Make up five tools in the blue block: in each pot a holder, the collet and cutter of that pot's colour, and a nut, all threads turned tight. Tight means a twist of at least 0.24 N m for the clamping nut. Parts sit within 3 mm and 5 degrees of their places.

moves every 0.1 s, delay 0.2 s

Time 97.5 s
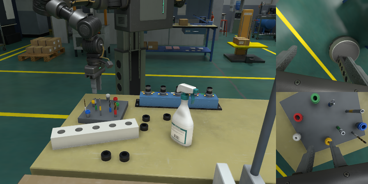C523 R452602488500600500470501405035e403503505 L664518635500600500421500439110e631436688

R498505499
hold
hold
hold
R502503500
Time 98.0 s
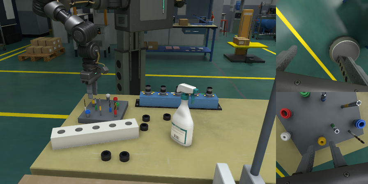C523 R450606486500600500470500405035e402503505 L664518635500600500421500439110e631436688

R502508499
R502514499
R501518500
R500516500
R499510500499500500500
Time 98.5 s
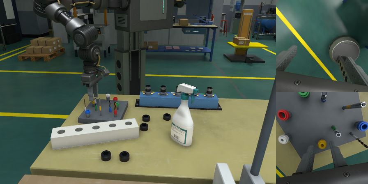C523 R451611486500600500470500405035e405504503 L664518635500600500421500439110e631436688

R500504500
hold
hold
R500500500500500500476
hold
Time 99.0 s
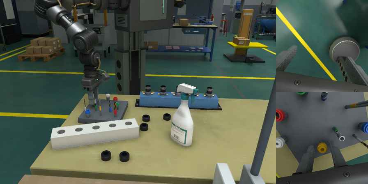C523 R450614486500600499470499405035e406505503 L664518635500600500421500439110e631436688

hold
hold
hold
hold
hold
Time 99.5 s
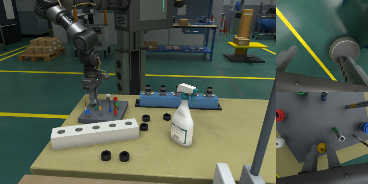C523 R450614486500600499470499405020e406505503 L664518635500600500421500439110e631436688

hold
R500496500
R501491500
R504483501
R509477503
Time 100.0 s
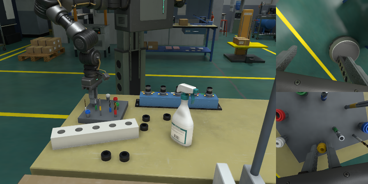C523 R450612486500600499470499405020e405505503 L664518635500600500421500439110e631436688

R522474507
R536475511
R547479514
R550482514
R551484515
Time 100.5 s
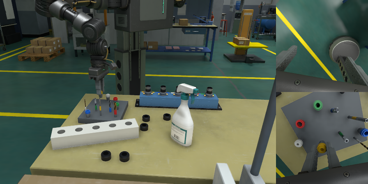C523 R463601490500600499470499405020e411502499 L664518635500600500421500439110e631436688

R551485516
R551485516
R551485516
R551484515e556490482 Le500500500
R550485515e560482486
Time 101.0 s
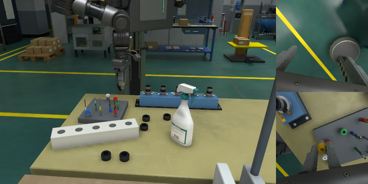C523 R489593498500600499470499405020e435500486 L664518635500600500421500439110e631436688

R547486514e557479490
R542490513
R535496511
R528501508
R516505505
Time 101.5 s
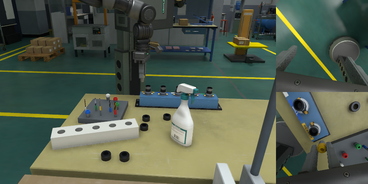C523 R512588505500600499470499405020e462494482 L664519635500600500421500439110e631436688

R507507502
hold
hold
R500500500
hold
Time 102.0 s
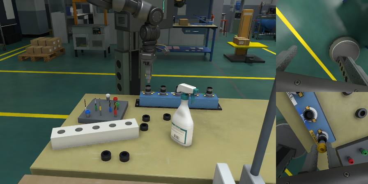C523 R516590506500600499470499405020e467495482 L664518635500600500421500439110e631436688

hold
R499503500
R499507500
R499513500
R500516500
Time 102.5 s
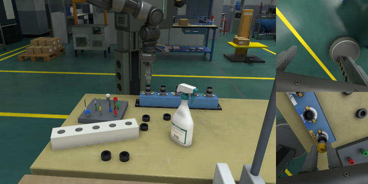C523 R516591506500600499470499405020e467497482 L664518635500600500421500439110e631436688

R500517500
R500514499
R499511500
R500507500
hold
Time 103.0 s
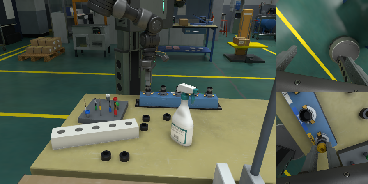C523 R516599506500600500470499405020e468502482 L664518635500600500421500439110e631436688

hold
hold
R500500500501500500514
hold
hold
hold
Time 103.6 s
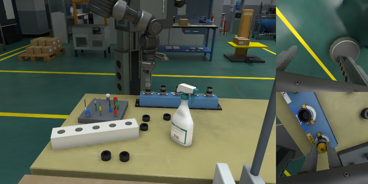C523 R516600506500600500470500405034e468503482 L664518635500600500421500439110e631436688

R500495500
R500486500
R496477496
R487473491
R475478482500500500489e467481502
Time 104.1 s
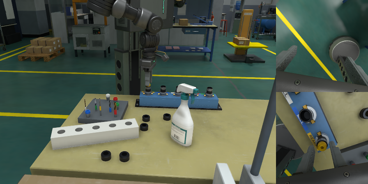C523 R516595505500600500470500405034e466499482 L664518635500600500421500439110e631436688

R463487473
R456496467
R454500465
R453501465
R454500465
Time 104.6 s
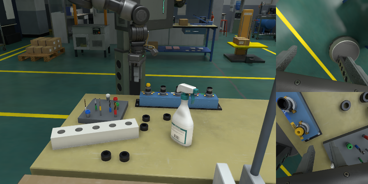C523 R498589492500600501470501405028e443495484 L664518635500600500421500439110e631436688

R455500466e458499515
R455500465
R456501466
R457502468
R463503472
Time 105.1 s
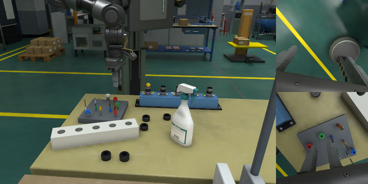C523 R475589475500600501470501405023e423496492 L664518635500600500421500439110e631436688

R472506478
R481509485
R489509492
R496507497
R499503499499500500500
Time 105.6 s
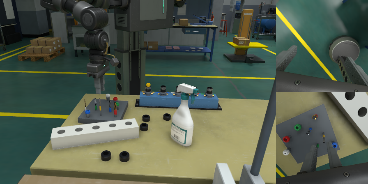C523 R462592465500600501470501405023e416498495 L664518635500600500421500439110e631436688

R500501500
hold
hold
R501504500
R501508500
R500516500
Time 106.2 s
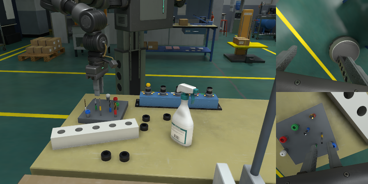C523 R462593465500600500470500405023e416498495 L664518635500600500421500439110e631436688

R500524500
R499530500
R500532500e511508494
R500529500e510507495
R500523500e508508496
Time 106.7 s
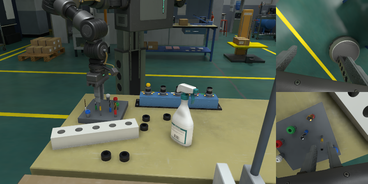C523 R462604465500600500470500405023e420502493 L664518635500600500421500439110e631436688

R500515501
R500509501
R500504500
hold
hold
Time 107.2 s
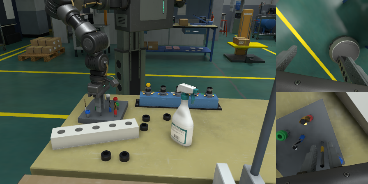C523 R462613465500600500470500405023e423505492 L664518635500600500421500439110e631436688

R500500500500500500477
hold
hold
hold
hold
hold
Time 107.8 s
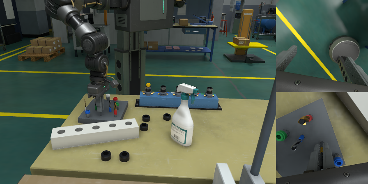C523 R462613465500600500470500404006e423505492 L664518635500600500421500439110e631436688

R500491500
R500480500
R500468500
R501461501
R504455503
R508454506
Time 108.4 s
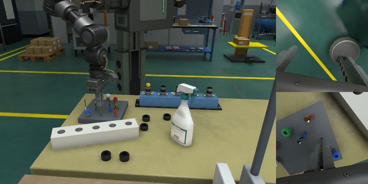C523 R462604464500600500470500405006e420502493 L664518635500600500421500439110e631436688

R517455513
R525461519
R534471526e517485492
R540481530
R543487532e531485486
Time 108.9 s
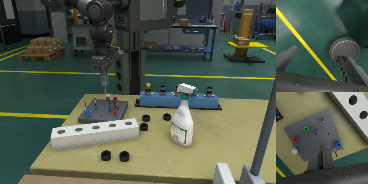C523 R471582472500600499470499405006e419494494 L664518635500600500421500439110e631436687

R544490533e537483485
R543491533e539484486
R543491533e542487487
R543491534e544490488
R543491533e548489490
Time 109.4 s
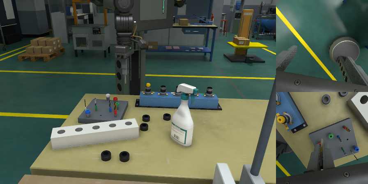C523 R493577488500600499470499405006e437486487 L664519635500600500421500439110e631436688

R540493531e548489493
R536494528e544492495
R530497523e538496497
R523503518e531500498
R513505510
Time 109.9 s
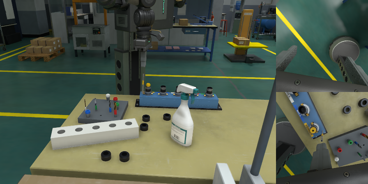C523 R512573503500600500470500404000e460482483 L664518635500600500421500439110e631436687

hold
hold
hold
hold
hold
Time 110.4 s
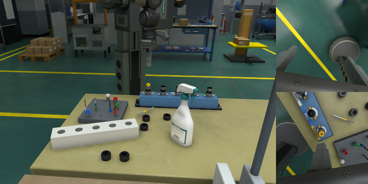C523 R515575506500600500470500405000e464482483 L664518635500600500421500439110e631436688

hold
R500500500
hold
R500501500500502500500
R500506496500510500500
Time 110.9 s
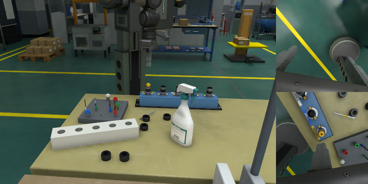C523 R515575506500600500470500405000e464482483 L664518635500600500421500439110e631436688

R500512489500522500523
R499523479500534500500
R498534471500544500500
R497541466500548500500e494526497
R498543465500549500500
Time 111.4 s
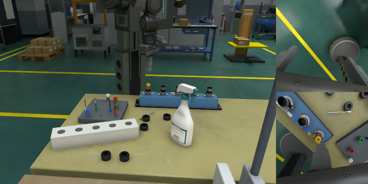C523 R515583498500600500433500426000e463489482 L664518635500600500421500439110e631436688

R499544465500549500500
R499545468500549500500
R499543470499550500500
R499540474499549500500
R499535481499549500500
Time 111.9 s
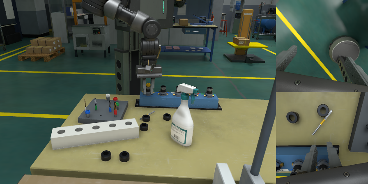C523 R514605482500600501400499503023e463505482 L664518635500600500421500439110e631436688

R500530488499547499500e504523502
R501520495499536499500e502515502
R500512498499523500500
R500505500500511500500
hold
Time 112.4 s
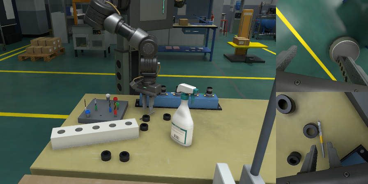C523 R514618476500600500425500566023e464515483 L664518635500600500421500439110e631436688

hold
hold
R500504499
R500508499
R500513500500501500500
R500514500
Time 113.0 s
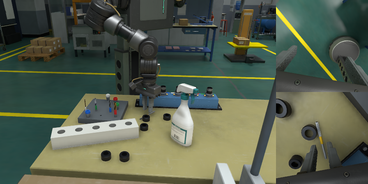C523 R514619476500600500427500568023e464516483 L664518635500600500421500439110e631436688

R500512500
R500508500
hold
hold
hold
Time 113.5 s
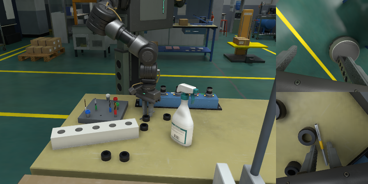C523 R514625476500600500427500569023e466520484 L664518635500600500421500439110e631436688

R500500500499500500477
hold
hold
hold
hold
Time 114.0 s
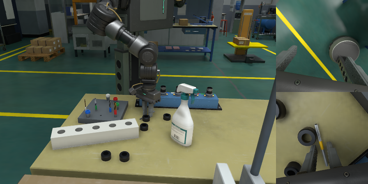C523 R514626476500600499427500569009e466520484 L664518635500600500421500439110e631436688

hold
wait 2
R500494500
R500487500
R500478500
R500473501501498500500
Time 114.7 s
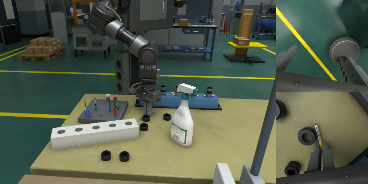C523 R514623476500600499427501569005e465518483 L664518635500600500421500439110e631436688

R500469500500493500500
R499470501500486501500
R500470501498478502500
R500470502498472502500e499477498
R500471503497470502500e500476498
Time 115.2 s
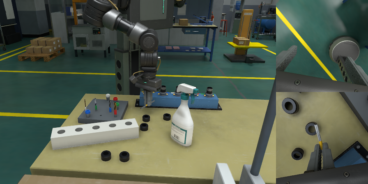C523 R514609476499600499416500555005e462509482 L664518635500600500421500439110e631436688

R499473505496471502500e499476499
R499476506495472501500
R499476506495472501500
R499481507495473501500
R500481508494474500500
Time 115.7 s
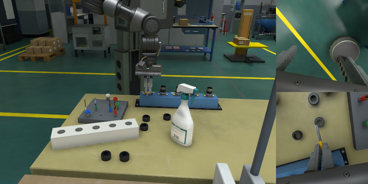C523 R514596478499600491400500507005e461498482 L664518635500600500421500439110e631436688

R500484509493475499500
R499485509493476498500
R499488508492476497500
R500489508492477496500
R500491508492479496500
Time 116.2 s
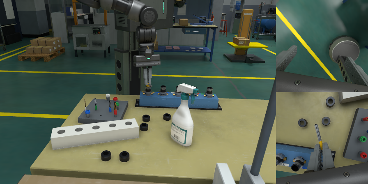C523 R514587482508598480407500463005e455494482 L664518635500600500421500439110e631436688

R501492509492479495500
R501493509492480494500e477501504
R500493510492481493500
R500493510491482491500
R500494510491482490500
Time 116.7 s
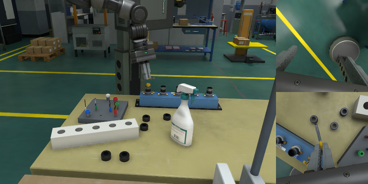C523 R514583487526592472426500432005e445494484 L664519635500600500421500439110e631436688

R500495511492483490500
R501495511493484489500
R502496511493485488500
R501497511493485486500
R501497511493486485500
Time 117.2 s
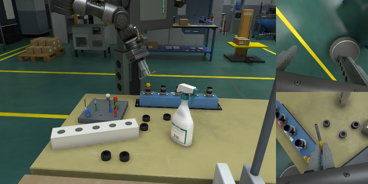C523 R515581492550582470449500414005e424503491 L664518635500600500421500439110e631436688

R501497510493487484500
R501497510493488484500
R501498510494489483500
R502498510495490482500
R501499510495490482500
